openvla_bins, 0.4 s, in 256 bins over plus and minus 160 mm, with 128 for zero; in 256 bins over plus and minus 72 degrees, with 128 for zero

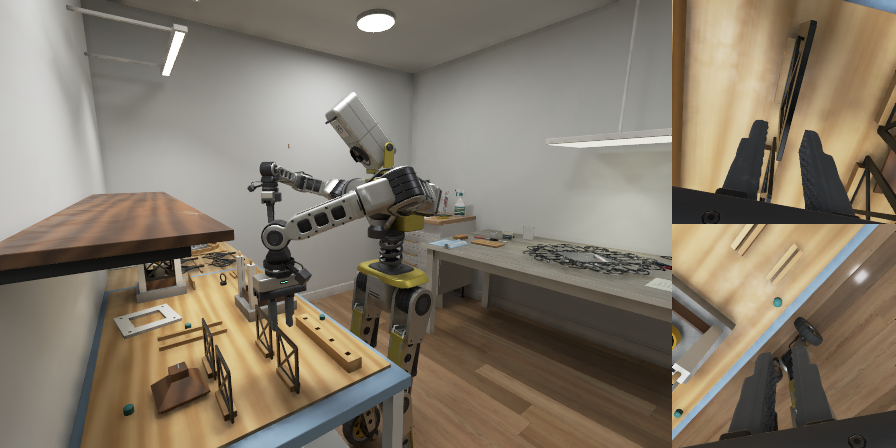R -272 -18 1280, 1 99 17, 2 -17 99, 14. L -126 229 707, 1 98 17, -84 10 -54, 26. Base. Camera 486, -1 -99 -17

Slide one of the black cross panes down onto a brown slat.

128 128 128 128 128 128 33 128 156 132 128 128 128 60 128 128 128
